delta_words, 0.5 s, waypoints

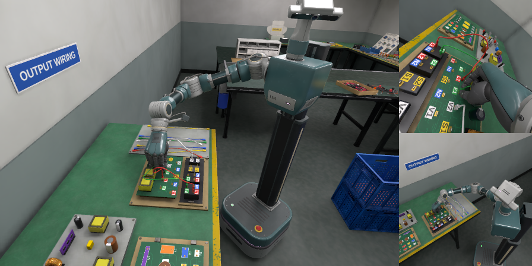R -113 566 628, 12 99 -8, -15 -6 -99, 0, tips 15 38 125, 16 57 126, 6 44 75, -10 40 66, -21 39 60. Base. Camera 1425, 3 54 84, 100 -5 0

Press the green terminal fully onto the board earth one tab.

R right 1 down 5 away 1 open 1t501510496i502489496m500500495r500500495l501500495 B500500500
